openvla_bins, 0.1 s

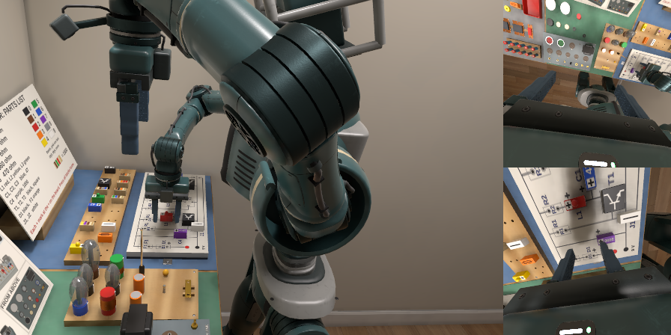R -236 139 1067, -13 88 45, 98 6 17, 48. L -166 -57 554, -13 88 45, -13 -47 87, 110. Base. Camera 724, 13 -88 -45

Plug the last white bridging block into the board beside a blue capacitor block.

106 125 127 128 128 128 110 128 128 128 128 128 128 255 128 128 128
